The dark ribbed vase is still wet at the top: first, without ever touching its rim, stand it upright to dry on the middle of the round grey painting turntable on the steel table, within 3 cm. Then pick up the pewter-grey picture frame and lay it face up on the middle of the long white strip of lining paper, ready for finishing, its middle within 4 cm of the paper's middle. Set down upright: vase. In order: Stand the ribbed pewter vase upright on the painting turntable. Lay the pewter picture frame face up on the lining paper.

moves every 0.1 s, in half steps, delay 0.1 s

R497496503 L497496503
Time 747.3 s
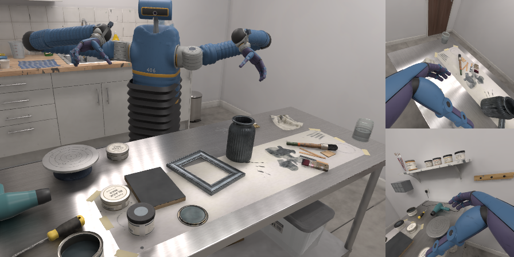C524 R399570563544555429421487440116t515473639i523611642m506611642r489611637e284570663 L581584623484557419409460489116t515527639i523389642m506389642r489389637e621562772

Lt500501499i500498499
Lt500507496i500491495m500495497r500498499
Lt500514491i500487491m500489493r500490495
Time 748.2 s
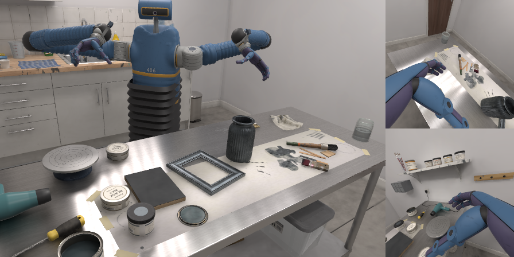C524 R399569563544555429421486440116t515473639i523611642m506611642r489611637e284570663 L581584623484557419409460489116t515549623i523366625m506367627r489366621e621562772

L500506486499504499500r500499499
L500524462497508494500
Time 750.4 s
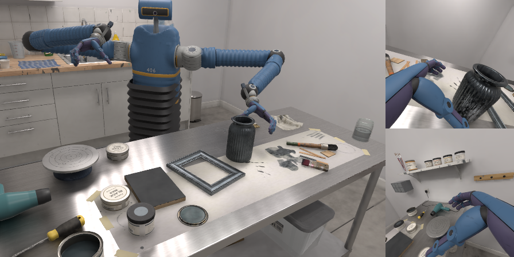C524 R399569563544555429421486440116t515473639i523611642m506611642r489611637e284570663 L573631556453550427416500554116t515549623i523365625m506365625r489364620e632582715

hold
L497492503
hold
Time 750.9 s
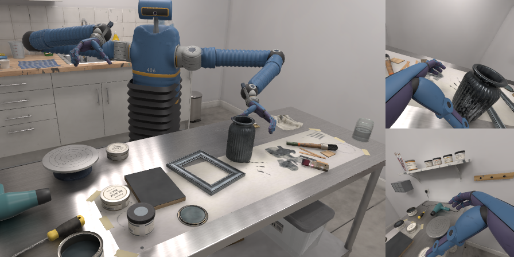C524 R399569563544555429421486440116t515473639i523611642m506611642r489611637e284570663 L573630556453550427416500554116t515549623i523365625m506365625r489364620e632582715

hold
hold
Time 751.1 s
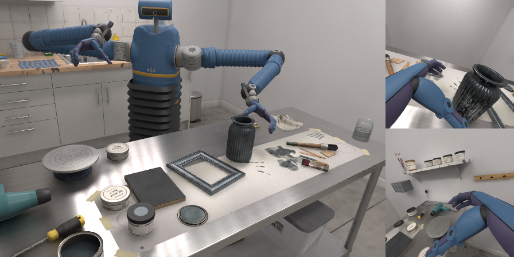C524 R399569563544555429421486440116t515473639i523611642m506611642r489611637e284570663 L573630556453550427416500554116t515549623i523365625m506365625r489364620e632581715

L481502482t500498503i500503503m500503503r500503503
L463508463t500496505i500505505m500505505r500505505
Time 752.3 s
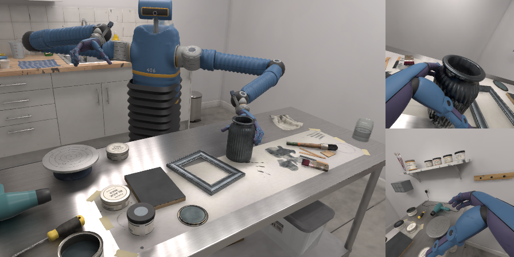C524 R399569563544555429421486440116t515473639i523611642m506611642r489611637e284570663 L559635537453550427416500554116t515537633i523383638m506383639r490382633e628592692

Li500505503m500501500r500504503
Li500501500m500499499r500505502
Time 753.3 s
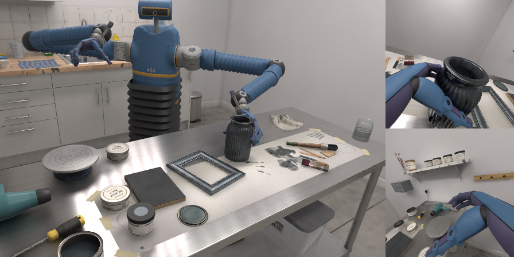C524 R399569563544555429421486440116t515473639i523611642m506611642r489611637e284570663 L559635537453550427416500554113t514522641i523395642m506392640r490390637e628593692

Lt501478505i499523501m500513502
Lt501474506i499528500m500518501r500504500
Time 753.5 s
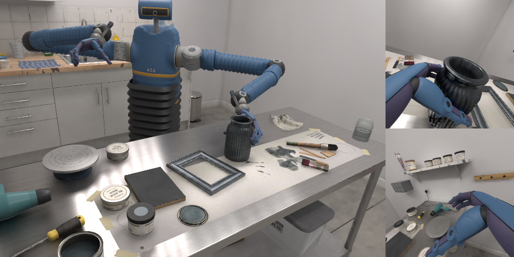C524 R399569563544555429421486440116t515473639i523611642m506611642r489611637e284570663 L559635537453550427416501554110t514519641i523395642m506393641r490393638e628593692

Lm500516500r500503500
Lr500503500
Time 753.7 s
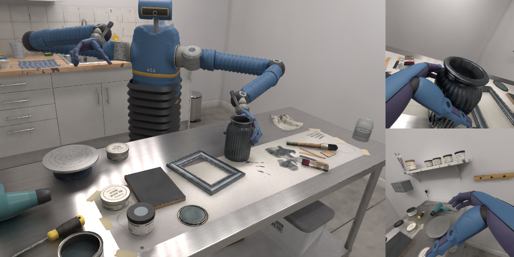C524 R399570563544555429421486440116t515473639i523611642m506611642r489611637e284570663 L559635537453550427416501554111t514522641i524396642m506394642r490395638e628593692

Lt502471506i498526500m499515500
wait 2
Lt502474506i498527500r500503500
hold
L496482502
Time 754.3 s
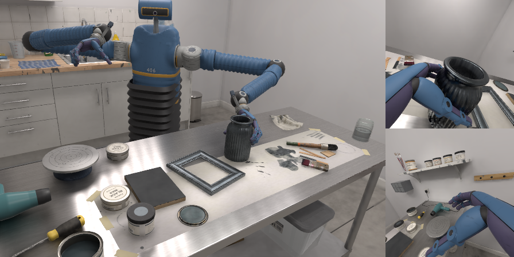C524 R399570563544555429421486440116t515473639i523611642m506611642r489611637e284570663 L559635537453550427416501554110t514521641i523396642m506395642r490396638e628593692

L490458499
L479428496
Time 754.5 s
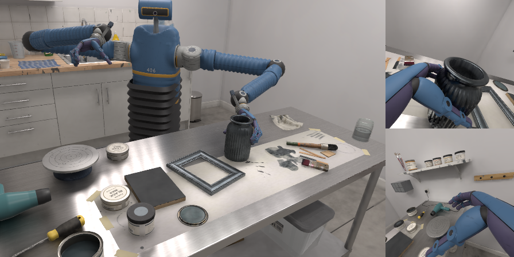C524 R399570563544555429421486440116t515473639i523611642m506611642r489611637e284570663 L559632537453550427416500554111t513522640i522396642m505395642r489396638e628593691

L469402495500504500500t505472507i499525500m501514500r501503500
L450398492500506500500
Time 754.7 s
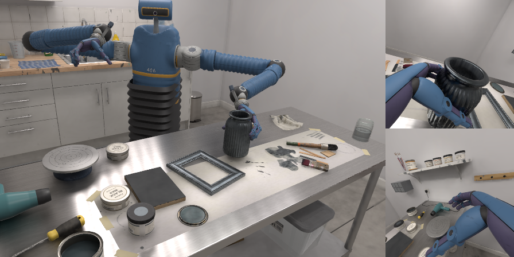C524 R399570563544555429421486440116t515473639i523611642m506611642r489611637e284570663 L555623536452550428416500555112t513523640i522396642m505395642r489396638e628592690

L430406484500508500500
L412426477500510500500
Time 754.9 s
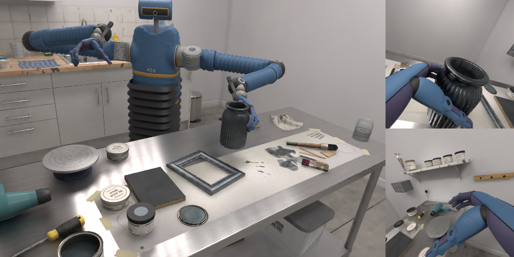C524 R399569563544555429421486440116t515473639i523611642m506611642r489611637e284570663 L548614534451550429418500557113t515524640i522396642m505395642r489396638e626593685

L403446472500512500500e471514420
L396464471497512500500e466516419
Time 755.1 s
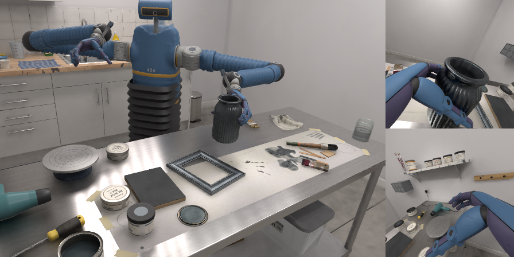C524 R399569563544555429421486440116t515473639i523611642m506611642r489611637e284570663 L541610532448551431420500560113t515524640i522396642m505395642r489396638e625594681

L390474471497514500500e462516418
L389486472500514500500e459520418
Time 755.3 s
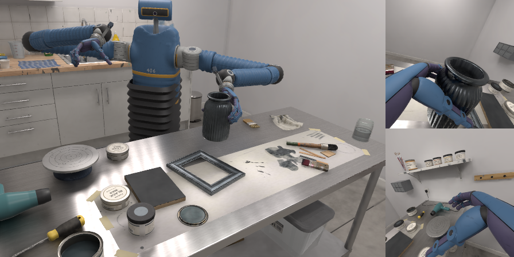C524 R399569563544555429421486440116t515473639i523611642m506611642r489611637e284569663 L527607527444550434423500564113t515524640i522396642m505395642r489396638e620597669

L389490472500514500500t502471507m501513500r500503501e454520415
L390494471500514500500e449524417
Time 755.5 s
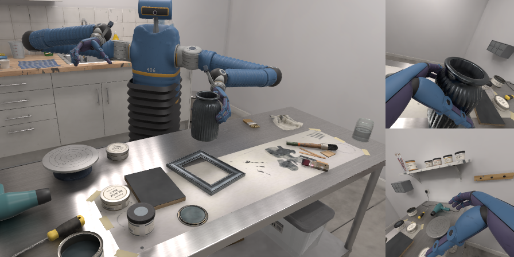C524 R399570563544555429421486440116t515473639i523611642m506611642r489611637e284569663 L518607525442550436426500567113t515524640i522396642m505395642r489396638e617597665

L392492469499516501500e447516420
L390492471497516500500e444516423
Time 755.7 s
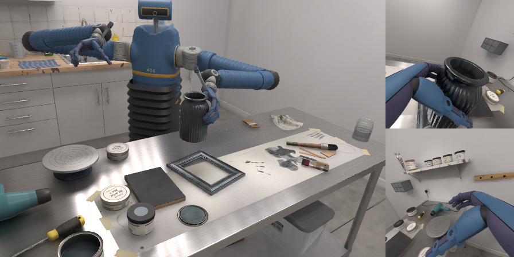C524 R399569563544555429421486440116t515473639i523611642m506611642r489611637e284569663 L504607521437550440431500572111t514522641i522396642m505395642r489396638e610600652

L390494471499516499500e441514423
L390490471500516500500
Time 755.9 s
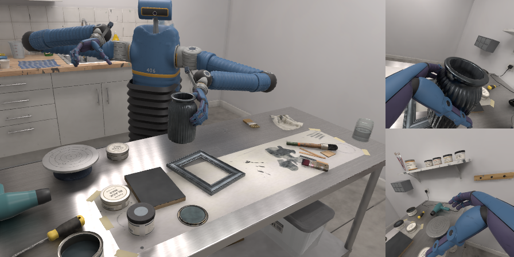C524 R399569563544555429421486440116t515473639i523611642m506611642r489611637e284569663 L492607518434550444435500576111t514522641i522396642m505395642r489396638e604601644

L390492471500516500500
L390492471499516501500
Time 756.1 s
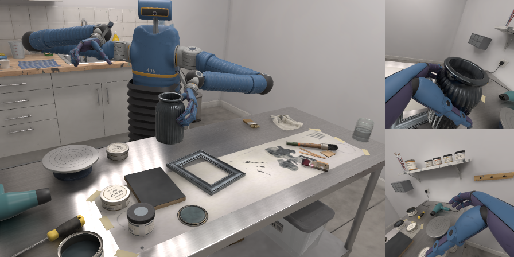C524 R399570563544555429421487440116t515473639i523611642m506611642r489611637e284570663 L483607515432550447439500579111t514522641i522396642m505395642r489396638e600602640

L390492471497514500500
L390492471499514501500e424508434
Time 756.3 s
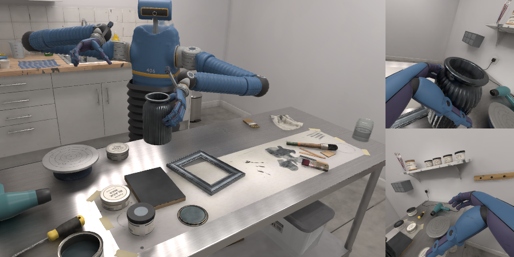C524 R399570563544555429421487440116t515473639i523611642m506611642r489611637e284570663 L471607512429550451443500582111t514522641i522396642m505395642r489396638e593603633

L390492471500516500500e419504435
L392492469500514500500i500526500m500514499e416504438
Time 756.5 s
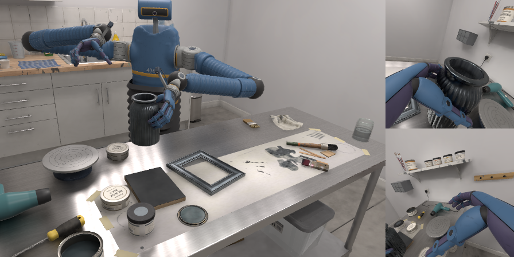C524 R399569563544555429421487440116t515473639i523611642m506611642r489611637e284569663 L460607508426550455448500585111t514522641i522396642m505395642r489396638e586604626

L390494471499514499500e418502442
L390492471497514500500e415500445
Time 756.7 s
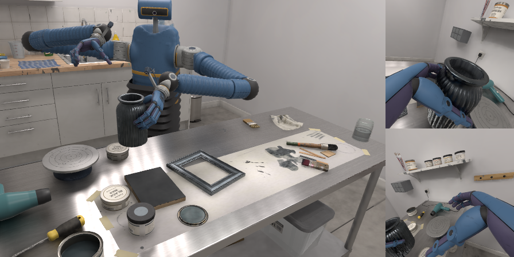C524 R399570563544555429421487440116t515473639i523611642m506611642r489611637e284569663 L448607505424550459453500588111t514522641i522396642m505395642r489396638e578604620

L390490471499512501500
L390494471500512500500
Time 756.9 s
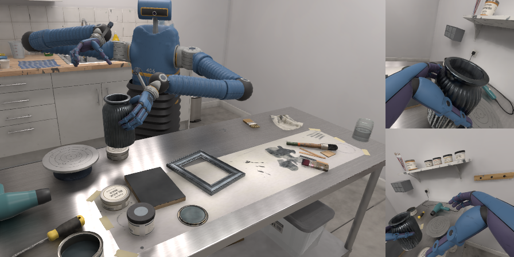C524 R399570563544555429421487440116t515473639i523611642m506611642r489611637e285570663 L436607502422550463457500590111t514522641i522396642m505395641r489396638e569604614

L390494471500512500500
L394500472499510501500
